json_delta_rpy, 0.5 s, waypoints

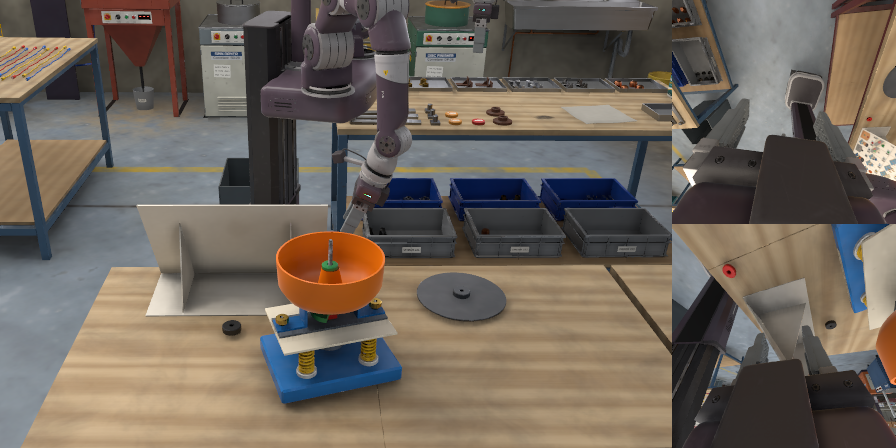R 171 -433 220, -40 3 -91, 11 -99 -8, 50. L 400 300 481, 0 0 -100, 0 -100 0, 94. Base. Camera 443 -1801 914, -19 87 -45, 97 22 2

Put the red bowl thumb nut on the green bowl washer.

{"right": {"position": {"x": -7.4, "y": 134.2, "z": -152.3}, "rotation": {"roll": -5.5, "pitch": 10.1, "yaw": -13.5}}, "left": {"position": {"x": -0.1, "y": 0.8, "z": -0.2}}}
